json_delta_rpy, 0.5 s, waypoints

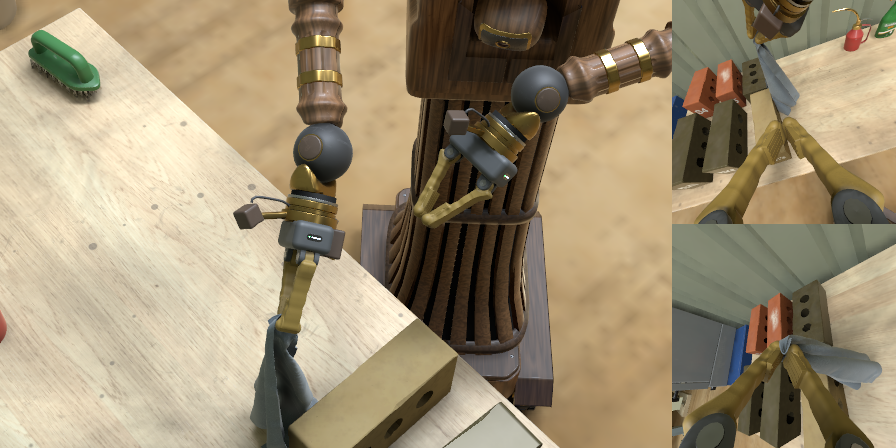R 737 -314 316, 83 -16 -54, -56 -30 -77, 2. L 563 -143 310, 53 -63 -56, -77 -64 0, 0. Camera 1375 -229 1422, -58 -2 -82, -5 100 1

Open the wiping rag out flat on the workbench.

{"right": {"position": {"x": 0.0, "y": 0.0, "z": 0.1}, "rotation": {"roll": -0.1, "pitch": 0.0, "yaw": 0.0}, "grip": 0.00}, "left": {"position": {"x": 0.0, "y": 0.2, "z": 0.1}, "grip": 0.05}}
